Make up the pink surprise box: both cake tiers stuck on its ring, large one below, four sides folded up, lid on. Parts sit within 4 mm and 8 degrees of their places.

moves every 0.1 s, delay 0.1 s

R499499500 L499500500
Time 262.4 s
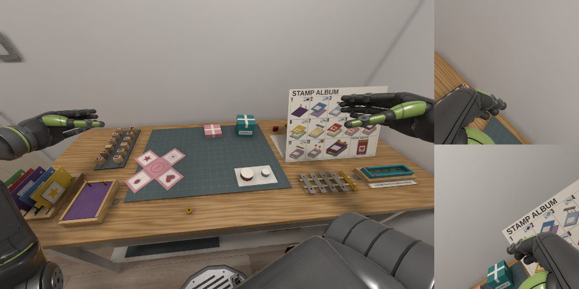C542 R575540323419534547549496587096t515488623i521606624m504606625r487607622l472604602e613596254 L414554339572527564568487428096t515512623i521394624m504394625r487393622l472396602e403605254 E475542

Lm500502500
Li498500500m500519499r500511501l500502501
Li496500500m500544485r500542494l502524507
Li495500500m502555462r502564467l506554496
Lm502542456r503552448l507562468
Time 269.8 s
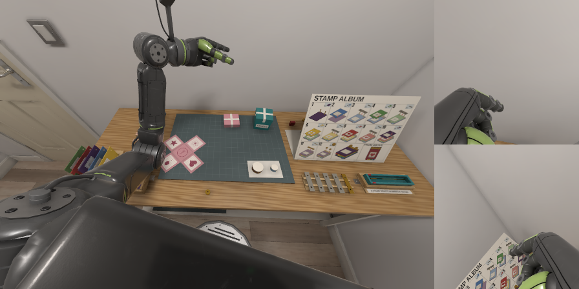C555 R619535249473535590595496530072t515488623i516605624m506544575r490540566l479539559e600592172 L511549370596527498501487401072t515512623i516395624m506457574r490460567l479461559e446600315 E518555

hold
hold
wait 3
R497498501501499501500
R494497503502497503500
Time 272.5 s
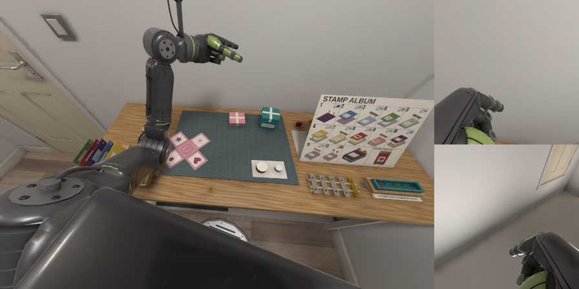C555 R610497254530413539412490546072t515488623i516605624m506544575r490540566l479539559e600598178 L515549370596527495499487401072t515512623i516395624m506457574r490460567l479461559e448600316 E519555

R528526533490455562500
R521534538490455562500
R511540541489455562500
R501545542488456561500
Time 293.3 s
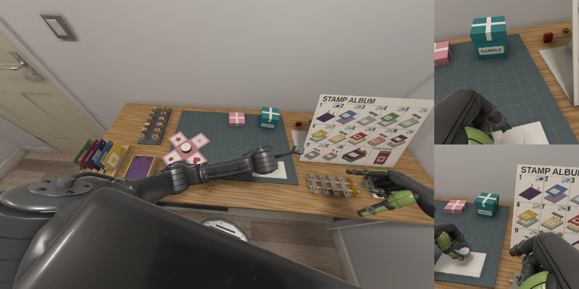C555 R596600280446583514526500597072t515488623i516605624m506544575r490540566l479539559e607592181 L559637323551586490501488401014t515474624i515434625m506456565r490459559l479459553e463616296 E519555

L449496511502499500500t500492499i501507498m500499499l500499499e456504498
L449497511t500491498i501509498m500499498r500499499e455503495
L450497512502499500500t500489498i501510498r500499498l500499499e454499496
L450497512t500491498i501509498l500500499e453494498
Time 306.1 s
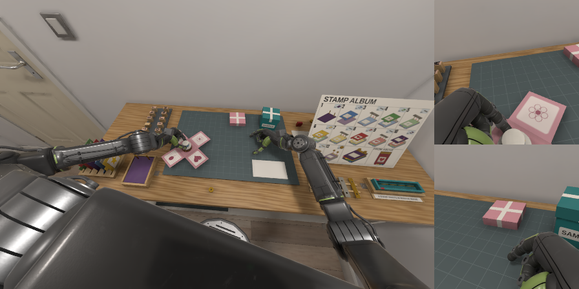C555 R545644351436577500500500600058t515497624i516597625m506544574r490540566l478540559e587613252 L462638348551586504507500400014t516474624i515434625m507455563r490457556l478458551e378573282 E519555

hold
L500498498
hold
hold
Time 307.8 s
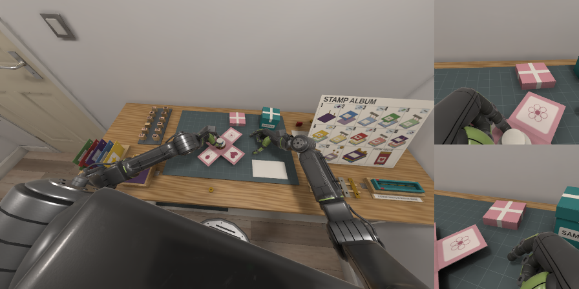C555 R545644351436577500500500600058t515497624i516597625m506544574r490540566l478540559e586613252 L504636350561579507511500401014t516474624i515434625m507455564r490458557l478458552e408608289 E519555

L507503499
hold
hold
hold
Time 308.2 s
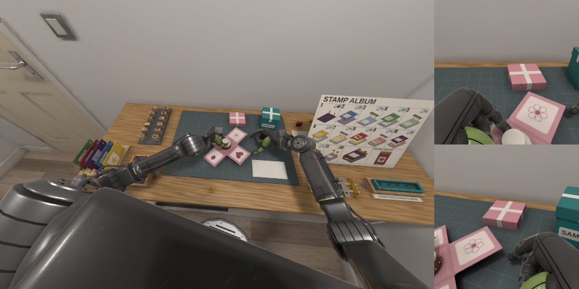C555 R545644351436577500500500600058t515497624i516597625m506544574r490540566l478540559e586613252 L509637350563578508512500401014t516474624i515434625m507455564r490458557l478458552e412611289 E519555

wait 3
L499499499
hold
L500499499
hold
R499500499
R497504498
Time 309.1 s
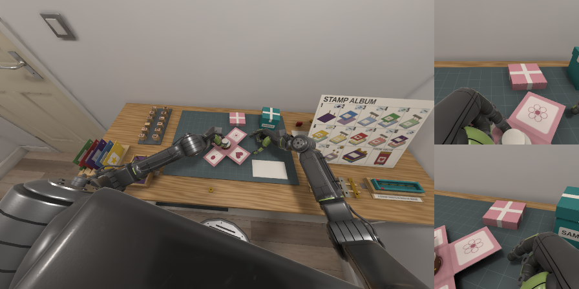C555 R545644351436577500500500600058t515497624i516597625m506544574r490540566l478540559e586613252 L508637350563578508512500401014t516474624i515434625m507455564r490458557l478458552e412611289 E519555

R493509498
R491509498
R490507498
R489504498
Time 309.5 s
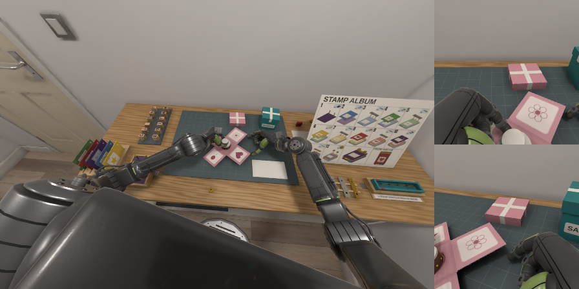C555 R543647351436577500500500600058t515497624i516597625m506544574r490540566l478540559e585614251 L508637350563578508512500401014t516474624i515434625m507455564r490458557l478458552e412611289 E519555

R490501498 L500500499
R494499499 L500503499
R498499499 L501506499500500501500
L503505499500500504500
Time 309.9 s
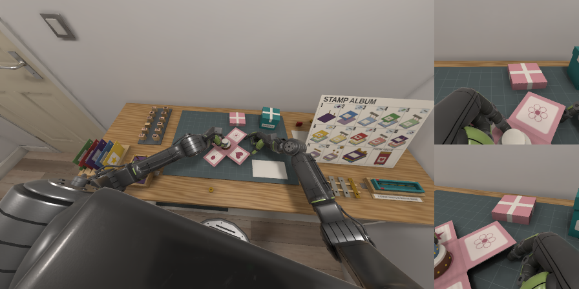C555 R539648350436577500500500600058t515497624i516597625m506544574r490540566l478540559e583615251 L508637350563578508512500401014t516474624i515434625m507455564r490458557l478458552e412611289 E519555

L504503499500500506500
L504503499500500507500
R500498499500500501500i499500500 L504503499500500507500
R501496499500500508500 L503503499500500506500e508499509
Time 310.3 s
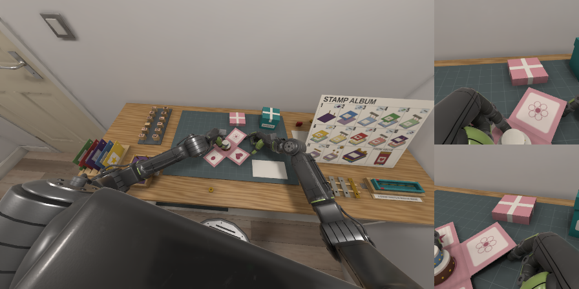C555 R539648350436577500500500600058t515497624i515596625m506544574r490540566l478540559e583615251 L509640350557582508512501401014t516474624i515434625m507455564r490458557l478458552e415612290 E519555

R501492499500500515500 L502503499500500505500i501508498r500500501
R500490499500500518500 Lt501492499i501509498r499500500
R499488499500500517500 L501501499t501490498i502511497m500500499r500499499
R495487499500500512500 Lt501489498i502512497l500500499
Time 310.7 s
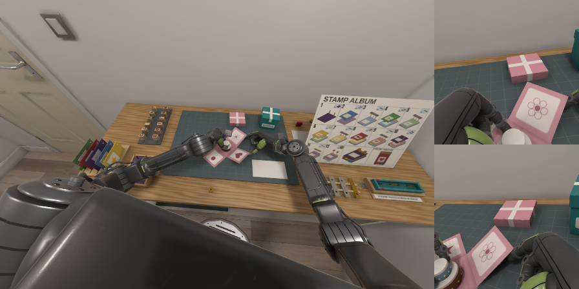C555 R538645350423564499500500600057t515498624i514596625m506544574r490540566l478540559e582615251 L510641350551586508512502401014t516474624i515434625m507455564r490458558l478458552e418612293 E519555

R490486499500500506500i501501501 Lt500487497i502513496
R486486499500500500500 Lt500486497i502515496r500500499
R483486499500500497500
R481487499500500496500t500501500 Lm500499499
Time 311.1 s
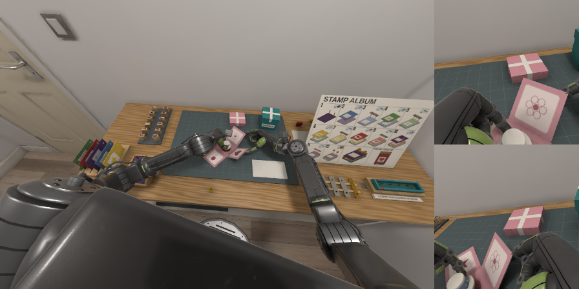C555 R534640350417556500500500600058t515497624i515598626m506544574r490540566l478540559e580616251 L510641350551586508512502401013t517473624i515434625m507455563r490457556l478458551e418612293 E519555

R479490499500500495500t500507501i500495501m500500499r500500499l501500499
R480492499t501513501i500489501m500500497r500500497l501500498e500498504
R481493499t501516501i500485501l501500497e504496505
R484495499t501510501i500491501m500500497r500500497e501497504
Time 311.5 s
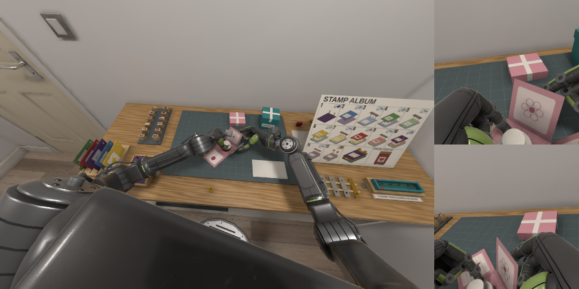C555 R526636351420560500500500600050t514503625i515592627m506544573r490540565l479540559e580616252 L510641350551586508512502401014t517473624i515435625m507455563r490457556l478458551e418612293 E519555

R486496499t500503500i500498500m500500497r500500497l501500498
R489497498t500499499i500502499m500500497r500500497l500500498
R493497498t501496499i500504498m500500497r500500497l500500498
R498495499500500498500t503496500i501504499m500500497r500501498l500501498
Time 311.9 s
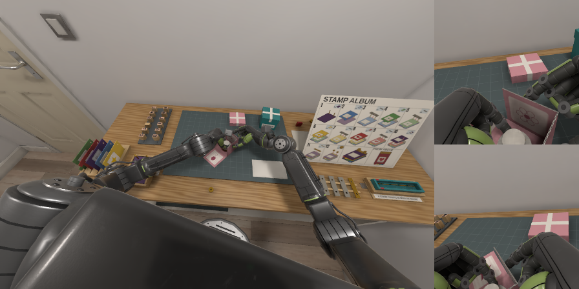C555 R520635351420560500500500600038t513511625i515585627m506544569r490540562l479540556e579615253 L510641350551586508512502401014t516473624i515435625m507455562r490457556l478458551e418612293 E519555

R503491499500500496500t503496500i500504499m500500499l500501499
R506486499500500493500t501501500i500499500m500500501r500501501l500500501
R507483499501500490500t500493500i500505500m500500503r500500502l500499502
R504481499501500489500t500492500i500505500m500500503r500500503l500499503
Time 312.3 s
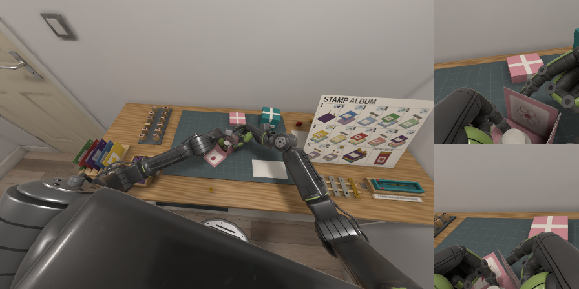C555 R521631350424565500500500600045t515507625i515589626m506544567r490541560l478541554e581614255 L510641350551586508512502401014t517473624i515435625m507455562r490457556l478458551e418612293 E519555

R501483499500500491500m500500503
R500489499500500494500t500495499i500504499m500500505r500500502l500500502
Rr500500502l500500502
Ri500502500r500500502
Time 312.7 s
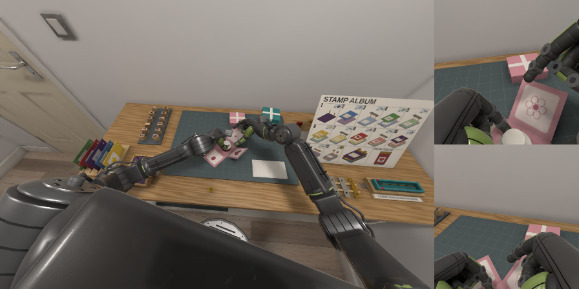C555 R522625350433574500500500600055t515499625i515594626m506544571r490541563l478540557e583611258 L510641350551586508512502401014t517473624i515435625m507455562r490457556l478458551e418612293 E519555

Rr500500502
Rt500507500i500492500r500499502l501500501 Lt500490497i502511497
Rt500514500i500488500 L500500499t500496499i501504499
R500500499t500513500i500489500 L500498499t500501500i500499500
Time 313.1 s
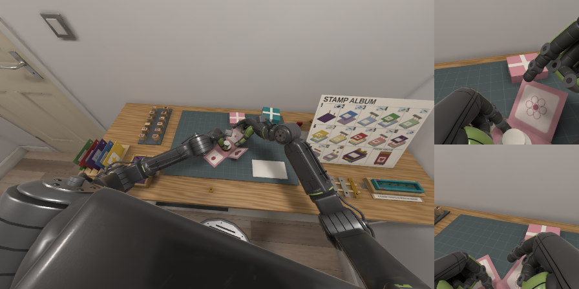C555 R522625350433575500500500600052t515501624i515592625m506544574r490540566l479539559e583611258 L510641350551586508512502401014t517473624i515435625m507455562r490457556l478458551e418612293 E519555

R496502499500499497500t500505500i500497500 Lt500503500i500497500
R492504499500499493500t501514499i501486499m500500498r500501498l500500499 L499496499t500505500i500495500
R489506499500500490500t500505500i500495500m500499500r500500499l500499500 L493488498t499517500i500483500m500501505r500501502l501501504
R488509498500500489500t501517498i501483498m500500498r500500498l500500499 L484482498500501498500t499526500i500473500m500502507r500502506l500501503
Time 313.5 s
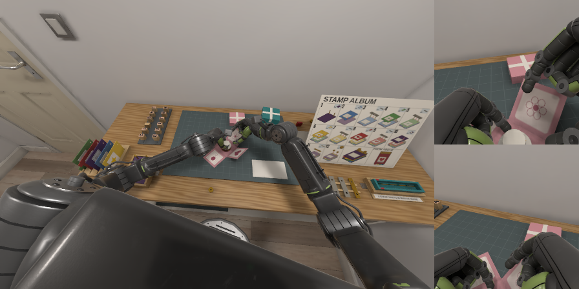C555 R520627350439579499499500600031t515515624i515579625m506544573r490540565l479539559e582610259 L509640350551586508512502401021t517478624i515430625m507455563r490457556l478459551e418612292 E519555

R489512498501500492500t500496500i500504500m500500501r500500501l500500501 L469488498500503496500t499523500i500476500m500502507r500501504l501502506
R492515499501500496500 L457499499500505494500i500487499m500501507l500500503
R495515499500500498500 L450505500500505493500r500502503l500500503
R497512499 L451507500500505493500t500501500r500502504l500500502
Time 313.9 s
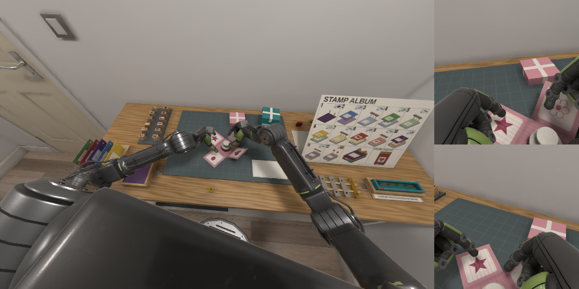C555 R516633350447585500499500600031t515515624i515579625m506544574r490540566l479539559e578611261 L495637350557582505507501400057t515503625i515404625m507457572r490459561l478460556e404605289 E519555

R499507499 L456508500500505494500e460460487
R501502498 L464508500500504494500m500500501r500500502
L479511500500502496500l501500501
R501499499 L494513499500501498500r500499501
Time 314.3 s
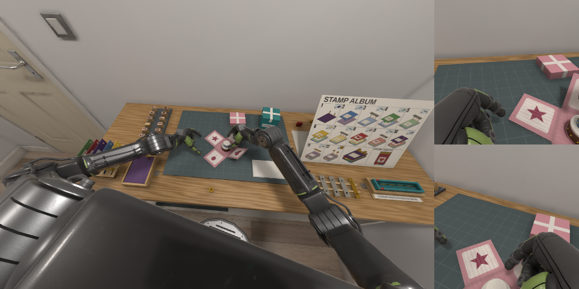C555 R516636350447585499499500600034t515513624i515581625m506544574r490540566l479539560e578612260 L478641350564577501501500400058t515503625i515404625m507457574r490461565l478460558e387589283 E519555

L501509499r500499501
Ll500501501
hold
hold
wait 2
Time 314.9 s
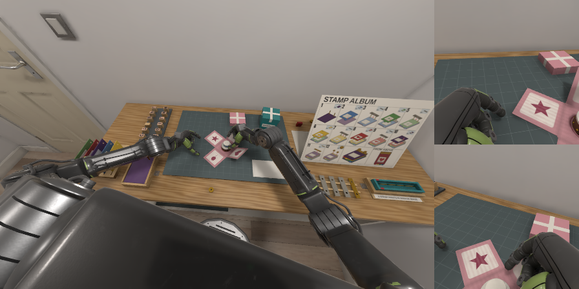C555 R516636350447585500499500600034t515513624i515581625m506544574r490540566l479539560e578612260 L477644351565576501501500400058t515503625i515404625m507457574r490460566l479461560e386589282 E519555

L502498498
hold
L501498499
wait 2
R498504499t500504500i500495500
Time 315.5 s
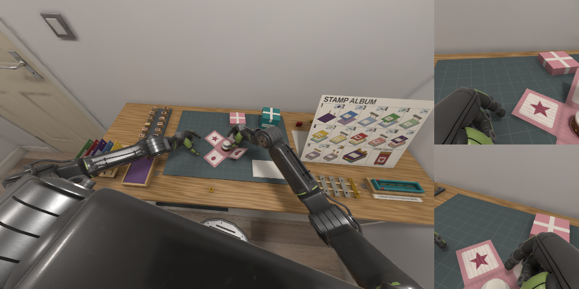C555 R516636350447585500499500600034t515513624i515581625m506544574r490540566l479539560e578612260 L478644350565576501501500400058t515503625i515404625m507457574r490460566l479461560e386589282 E519555

R495510499500501500500t500509500i500492500m500500499r500500499l500500499
R494512499t500504500i500496500m500500501r499500500l501500500
R495510499t500511499i500491499m500500499r500500499l500500499
R497506499t500498500i500501500m500500501r500500501l500500501
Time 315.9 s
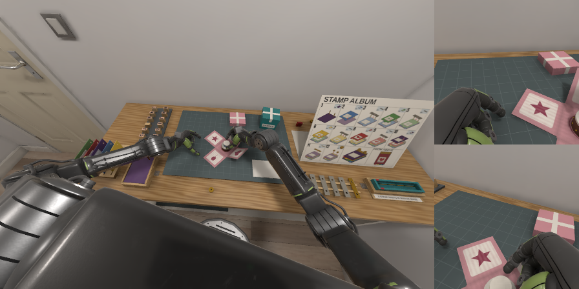C555 R514641350447585500500500600025t515519624i515575625m506544574r490540566l479539559e576613259 L478644351565576501501500400058t515503625i515404625m507457574r490460566l479461560e386589282 E519555

hold
hold
hold
Rt500505500i500495500
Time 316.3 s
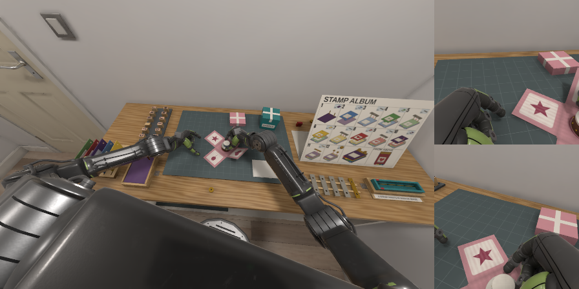C555 R513642350447585500500500600027t515518624i515575625m506544574r490540566l478539560e575613259 L478644350565576501501500400058t515503625i515404625m507457574r490460566l479461560e386589282 E519555

Rt500512500i500489500
Ri500489500
Rt500510500i500490500
Rt500500499i500498500m500500499r500500499l500500499
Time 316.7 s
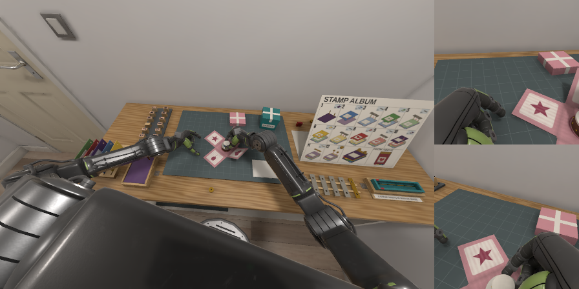C555 R513642350447585500500500600014t515526624i515567626m506544574r490540567l478539560e575613259 L478644351565576501501500400058t515503625i515404625m507457574r490460566l479461560e386589282 E519555

Rt500505498i501493497m500500497r500500497l501500498
Rt501511497i502488496l501500497
Rt501512497m500500497r500500497
Rt501514497i501489497m500500497r500500497l501500497
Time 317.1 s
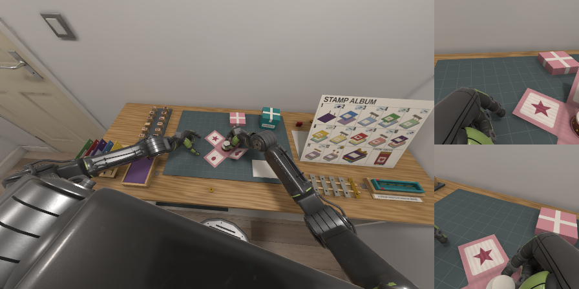C555 R513642350447585500500500600013t515526624i516565625m506544572r490540564l479539558e575613259 L478644350565576501501500400058t515503625i515404625m507457574r490460566l479461560e386589282 E519555

Ri501488497m500500497r500500497
R501498499501500501500m500500497r500500497l500500498
R503497499501500505500m500500497r500500497l500500498
R505495499500500509500
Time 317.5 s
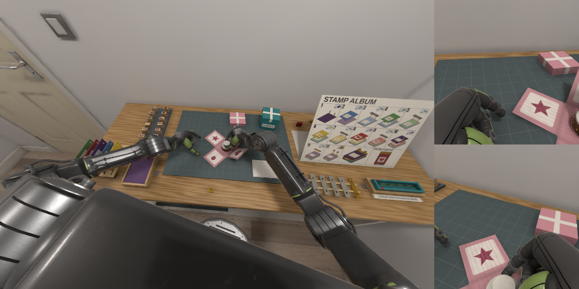C555 R513642350446584500500500600013t515527624i515566625m506544568r490540560l479539555e575613259 L478644350565576501501500400058t515503625i515404625m507457574r490460566l479461560e386589282 E519555

R506495500500500511500m500500497r500501497l500501498
R506494500500501510500
R505496499500500508500m500500497l500501498
R504497499500500506500
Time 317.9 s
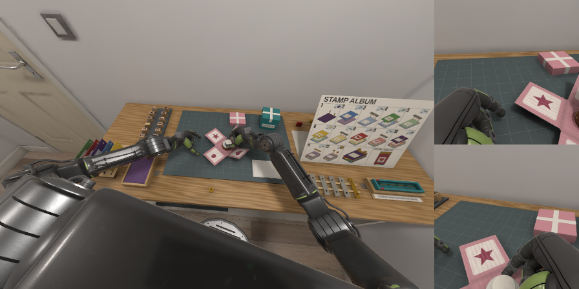C555 R515640351435576501501500600013t515527624i515566625m506544565r491541558l479540553e577614257 L478644350565576501501500400058t515503625i515404625m507457574r490460566l479461560e386589282 E519555

Rm500501498r499501499l500501499
R501498499500500501500
hold
Rr500501499
L501499499
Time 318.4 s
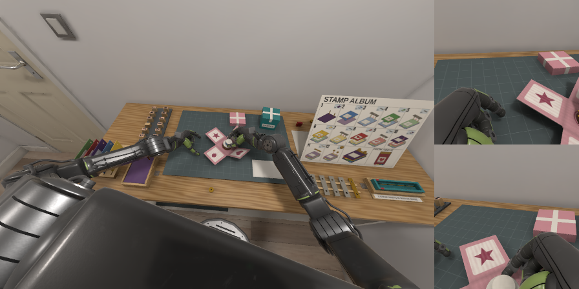C555 R516639351432573500501500600013t515527624i515566625m506545563r490542557l478541551e578614256 L478644351565576501501500400058t515503625i515404625m507457574r490460566l479461560e386589282 E519555

L506502500500501500500
L511506502500502500500
L513506502500502500500
L512504501500502500500
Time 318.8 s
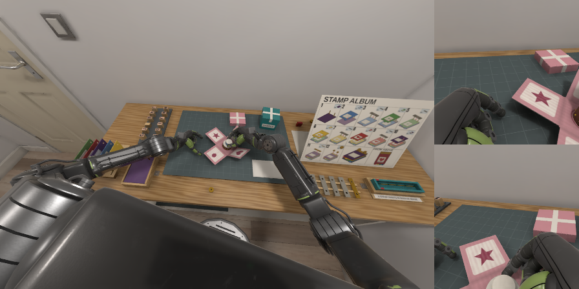C555 R516639351432573500501500600013t515527624i515566625m506545563r490542556l478541551e578614256 L481646351565576499499500400058t515503625i515404625m507457574r490460566l479461560e388591283 E519555

L512502500
R500499498 L510500499
R498501498500500496500 L507498498
R496503498500500492500
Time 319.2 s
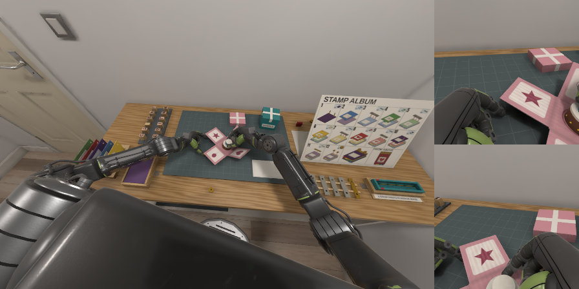C555 R516639351432573500501500600013t515527624i515566625m506545563r490542556l478541551e578614256 L485647351565576498497500400058t515503625i515404625m507457574r490460566l479461560e391595285 E519555

R494503499501500490500
R495503499500500490500 L500498499501500499500
R496503499500500491500 L500496499500500492500
R497503499500500494500 L500493499500500485500
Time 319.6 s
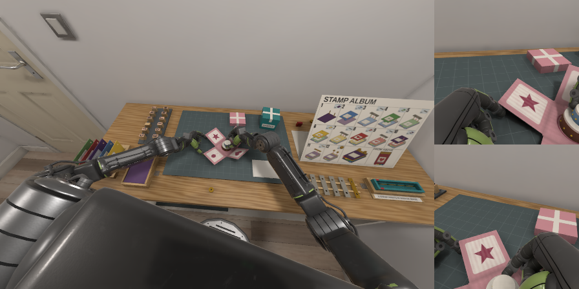C555 R514641351443582500501500600013t515527624i515566625m506545563r490542556l478541551e576614258 L485646351566575499497501400057t515503625i515404625m507457574r490460566l479461560e392595285 E519555

R499503498500500497500 L500490499500500482500
L502489499500500483500
L506487499500500488500
L510486499t500500499i501499500
